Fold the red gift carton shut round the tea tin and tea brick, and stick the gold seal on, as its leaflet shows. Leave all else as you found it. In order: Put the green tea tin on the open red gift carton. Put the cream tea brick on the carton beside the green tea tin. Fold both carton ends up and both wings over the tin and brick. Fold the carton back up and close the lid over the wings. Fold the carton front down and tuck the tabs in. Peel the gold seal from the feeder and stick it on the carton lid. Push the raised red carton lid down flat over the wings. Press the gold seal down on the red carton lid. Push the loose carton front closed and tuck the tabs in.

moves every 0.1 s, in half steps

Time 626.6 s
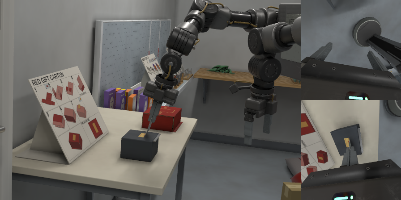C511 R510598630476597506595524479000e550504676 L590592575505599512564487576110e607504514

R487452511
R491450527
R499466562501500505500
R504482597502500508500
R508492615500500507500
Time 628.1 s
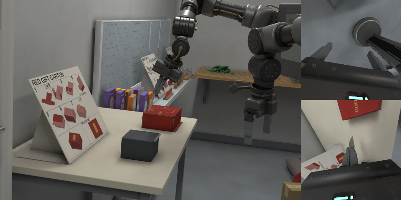C511 R514587704460591509589541478000e549490748 L590592575505599512564487576110e608504514

R510504614502500508500
R508504611503500506500e554530610
R509506609503502506500e563536608
R508508606503502506500e569532600
R508506599502500508500e574526591
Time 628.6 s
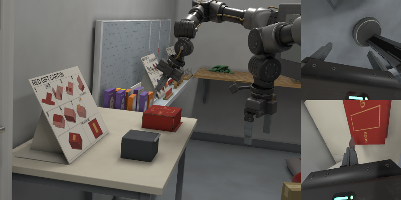C511 R516588733454588511586547479000e565498777 L590592575505599512564487576110e608504514

R508506578501500505500e561528570
R506504554e550526550
R503504532501500503500
R500502516
hold
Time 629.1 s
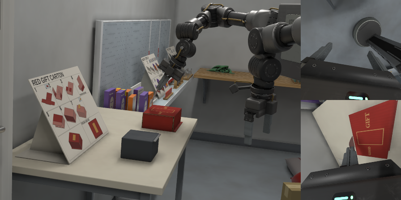C511 R518589747451587512584550479000e576503789 L590592575505599512564487576110e608504514

hold
hold
hold
hold
R502514501
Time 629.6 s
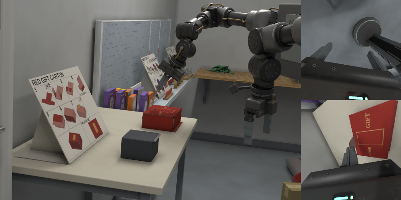C511 R518589747451587512584550479000e576503789 L590592575505599512564487576110e608504514

R504528500
R510534499
R513532498
R518526497
R521520496
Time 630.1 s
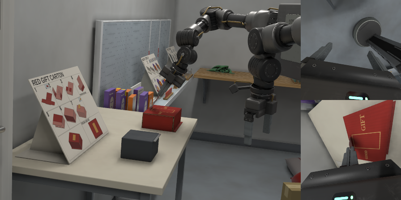C511 R520597747452587512584550479000e576507789 L590592575505599512564487576110e608504514

R522518494
R522518494
R519516495
R515514497
R511510497
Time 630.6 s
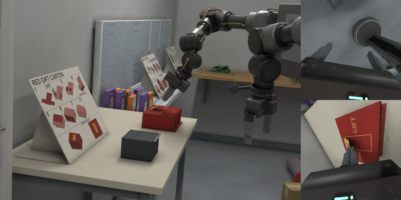C511 R526602745451587512584550479000e576509789 L590592575505599512564487576110e608504514

R506506497
R503502499
hold
R500500500
hold
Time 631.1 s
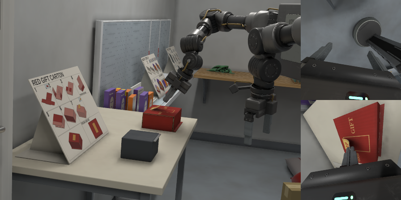C511 R526602745451587512584550479000e576510789 L590592575505599512564487576110e608504514

hold
R508502498
R516504496
R519508495
R516512496
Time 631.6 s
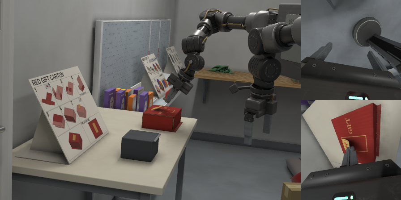C511 R529603744451586512584550479000e576510789 L590592575505599512564487576110e608504514

R511518497
R507520500
R504522500
R504520500
R502512501
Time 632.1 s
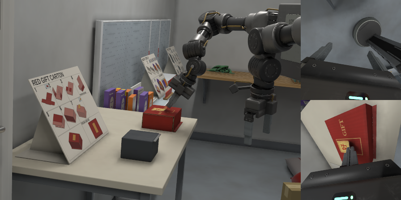C511 R531609744451587512584550479000e576513788 L590592575505599512564487576110e608504514

R500504500500500500515
hold
hold
hold
R503498499500500500505
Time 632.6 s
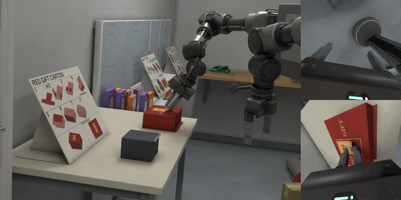C511 R531609744452587512584550479015e576514788 L590592575505599512564487576110e608504514

R511496497
R519496495
R525494493
R526494494
R518494497
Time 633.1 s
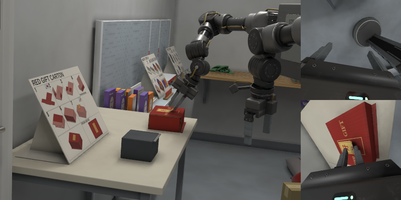C511 R535608743451587512584550479020e576513788 L590592575505599512564487576110e608504514

hold
hold
hold
R487504502499500490500
R474506506496500479496
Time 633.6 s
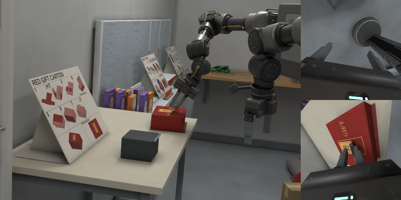C511 R536608743454588512585548479020e575513788 L590592575505599512564487576110e608504514

R462508510493500468500
R454510512490500462494
R449510512489500459500
R452508511491500460500
R456506509491500463500
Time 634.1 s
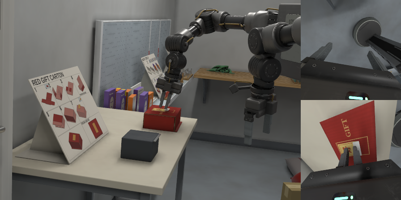C511 R524610746485599504596515476014e569510782 L590592575505599512564488576110e608504514

R464508507493500468500
R479514504497500482500
R495518501499500495497
R502514501
hold
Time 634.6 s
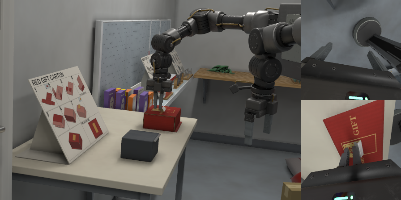C511 R519612747500600500597500476011e562511775 L590592575505599512564488576110e607504514

R504504500
R513494498
R528494495
R539498492
R532508493
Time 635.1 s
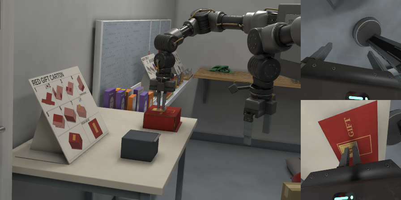C511 R524611746500600500597500476011e565510778 L590592575505599512564487576110e607504514

R514516496
R502516501
R502512501
R507502500
R515494497
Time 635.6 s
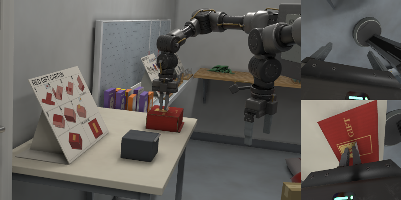C511 R526612745500600500597500476011e566511779 L590592575505599512564487576110e608504514

R528492495
R537498491e511494513
R529510494
R511516497
R501514498
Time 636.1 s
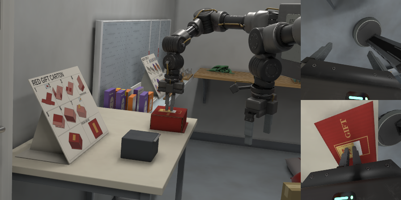C511 R532613744500600500597500476011e568511781 L590592575505599512564488576110e608504514

R500510500
hold
hold
R500490500
R499470502
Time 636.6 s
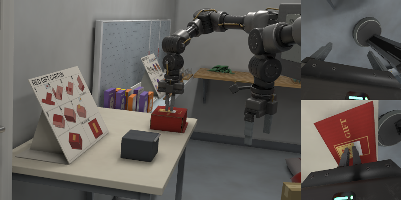C511 R532612744500600500597500476011e568510781 L590592575505599512564487576110e607504514

R496444511
R491424520
R487418530
R486422531
R489442526
